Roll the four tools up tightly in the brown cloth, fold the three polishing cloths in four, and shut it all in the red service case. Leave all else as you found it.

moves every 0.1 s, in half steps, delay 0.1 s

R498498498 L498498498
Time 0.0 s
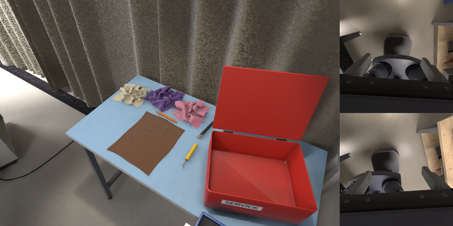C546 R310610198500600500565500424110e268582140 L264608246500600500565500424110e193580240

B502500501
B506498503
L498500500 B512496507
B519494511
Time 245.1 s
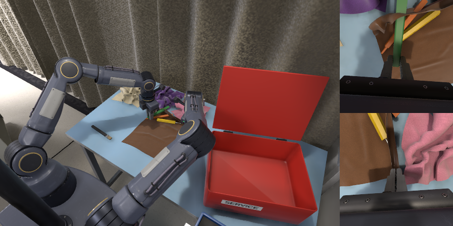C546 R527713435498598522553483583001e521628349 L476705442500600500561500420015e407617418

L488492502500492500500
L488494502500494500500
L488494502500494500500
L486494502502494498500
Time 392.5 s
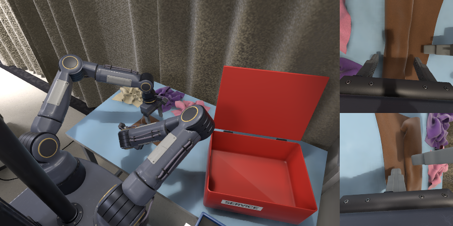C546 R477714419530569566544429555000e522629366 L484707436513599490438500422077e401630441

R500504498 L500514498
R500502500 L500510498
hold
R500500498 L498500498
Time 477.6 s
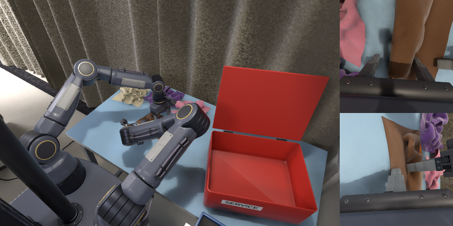C546 R479715428531567568547428550000e520630368 L495716445512599488431500427072e415633438

L505502503
hold
L502500502
hold
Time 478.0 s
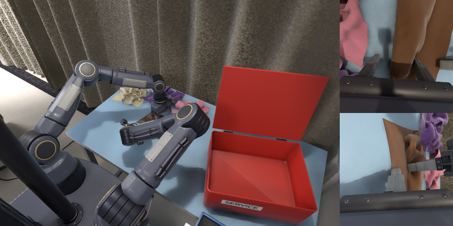C546 R479715428531567568547428550000e520630368 L495716446512598488431499427073e415634438

hold
hold
hold
hold
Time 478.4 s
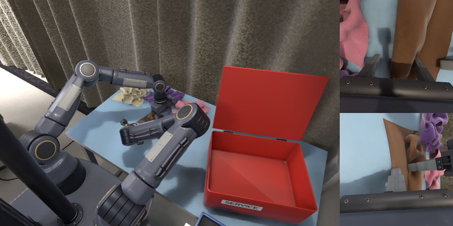C546 R479715428531567568547428550000e520630368 L496716446512599488431499427073e416634438

L500500500
L502500502
L503500504
L503500504
L503500504
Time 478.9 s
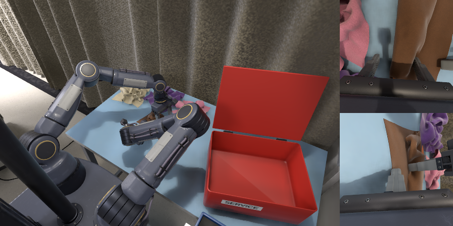C546 R479715428531567568547428550000e520630368 L496716447512599488431499427073e416634438

L505500503
hold
L502500502
L503500504
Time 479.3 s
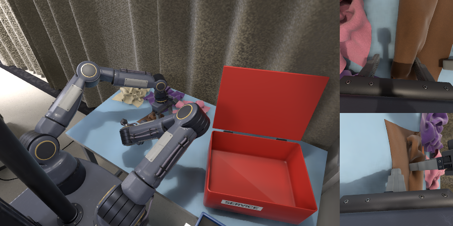C546 R479715428531567568547428550000e520630368 L497716447512599488431499427073e417635437

hold
L502500502
hold
hold
